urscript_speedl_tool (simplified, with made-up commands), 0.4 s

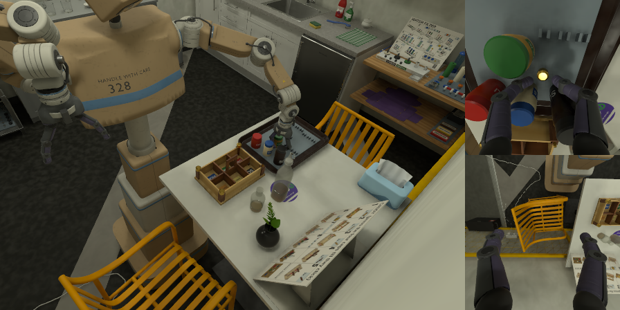R -363 541 530, 0 100 0, 77 0 64, 126, tips 0 -74 146, 0 74 147. L 281 951 978, 0 100 0, 75 0 -66, 30, tips 0 24 146, 0 -23 147. Base. Camera 1947, 5 72 69, 100 -6 0

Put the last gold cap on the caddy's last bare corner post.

right: speedl(in_tool([0.000, 0.000, 0.000, 0.00, 0.00, 0.00]), a=5)
right: rq_move(0)
right: set_thumb([0.000, 0.000, 0.000])
right: set_index([0.000, 0.000, 0.000])
left: speedl(in_tool([0.001, 0.000, 0.040, 0.00, 0.00, 0.00]), a=5)
left: rq_move(194)
left: set_thumb([0.000, 0.000, 0.000])
left: set_index([0.000, 0.000, 0.000])
set_base([0.000, 0.000, 0.000])
